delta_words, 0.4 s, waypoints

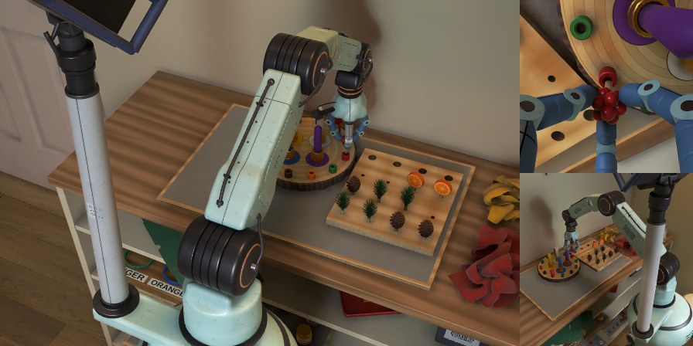R 175 1154 1365, 0 100 1, 6 -1 100, 23, tips 0 -18 146, 18 11 146, -17 10 146. Base. Camera 1258, -3 68 73, 100 4 0

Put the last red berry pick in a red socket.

R down 18 near 1 close 15t500510496i489492494m512493495
